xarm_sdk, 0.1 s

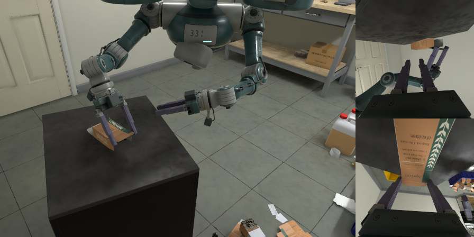R 485 -227 102, 33 40 -86, -77 63 0, 68. L 372 -126 135, 0 -95 -30, 100 -1 2, 24. Camera 1120 -28 608, -83 -4 -56, -7 100 3
right.set_servo_cartesian([484.9, -227.2, 102.2, 179.8, 31.2, -129.4])
right.set_gripper_position(725)
left.set_servo_cartesian([371.7, -126.2, 135.1, 176.2, 72.3, 85.8])
left.set_gripper_position(255)

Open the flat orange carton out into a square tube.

right.set_servo_cartesian([489.4, -228.4, 79.3, 180.0, 30.1, -134.8])
right.set_gripper_position(703)
left.set_servo_cartesian([372.0, -126.2, 135.2, 176.2, 72.3, 85.8])
